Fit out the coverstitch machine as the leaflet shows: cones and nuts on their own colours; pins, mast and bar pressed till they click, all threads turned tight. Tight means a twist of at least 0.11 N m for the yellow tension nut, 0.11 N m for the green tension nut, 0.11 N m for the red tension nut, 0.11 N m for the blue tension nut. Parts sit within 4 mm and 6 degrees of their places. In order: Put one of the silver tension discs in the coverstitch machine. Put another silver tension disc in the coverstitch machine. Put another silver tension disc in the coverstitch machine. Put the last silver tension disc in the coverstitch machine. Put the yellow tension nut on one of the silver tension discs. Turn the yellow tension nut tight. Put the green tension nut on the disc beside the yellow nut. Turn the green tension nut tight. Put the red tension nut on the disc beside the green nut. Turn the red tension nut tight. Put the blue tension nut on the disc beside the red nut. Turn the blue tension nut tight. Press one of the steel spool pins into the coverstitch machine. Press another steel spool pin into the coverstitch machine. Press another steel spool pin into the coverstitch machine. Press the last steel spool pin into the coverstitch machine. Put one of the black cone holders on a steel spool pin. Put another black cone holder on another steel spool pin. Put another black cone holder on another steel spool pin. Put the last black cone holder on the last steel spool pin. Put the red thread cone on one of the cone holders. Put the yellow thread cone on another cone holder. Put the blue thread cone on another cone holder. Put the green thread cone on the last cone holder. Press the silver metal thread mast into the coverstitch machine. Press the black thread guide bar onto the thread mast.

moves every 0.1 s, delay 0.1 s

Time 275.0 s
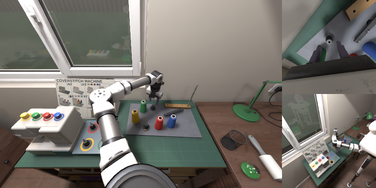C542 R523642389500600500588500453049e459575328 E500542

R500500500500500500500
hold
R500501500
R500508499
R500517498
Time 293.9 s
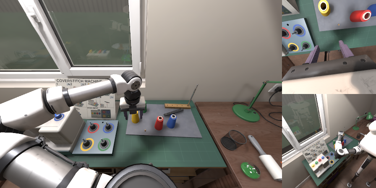C542 R493609332500600499599501511064e421545275 E500542

R548515519501495499500e524515554
R548517518500495499500e528515552
R547519518500495500500
R544520517501496500500
R539520515501497499500
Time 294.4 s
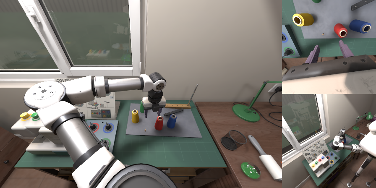C542 R519618342500600499598501520064e435549304 E500542

R529517511500498499500
R519513508
R509507504
hold
hold
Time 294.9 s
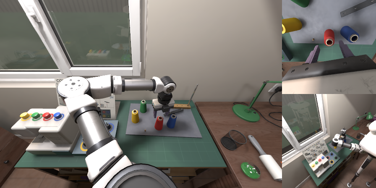C542 R530625347500600499597500523064e447553316 E500542

hold
R501509500
R501518500
R501525500
R500527500
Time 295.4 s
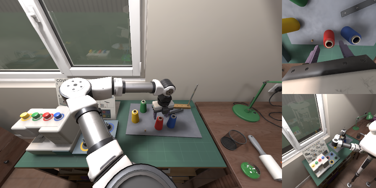C542 R530630347500600500597500523064e447555317 E500542

R500521500
R500512500
R500505500
hold
hold
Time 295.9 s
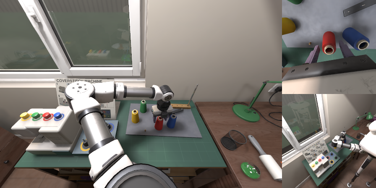C542 R530638347500600500597500523064e447559319 E500542

R500500500500500500494
hold
hold
R500500500500500500494
hold
R500500500500500500494
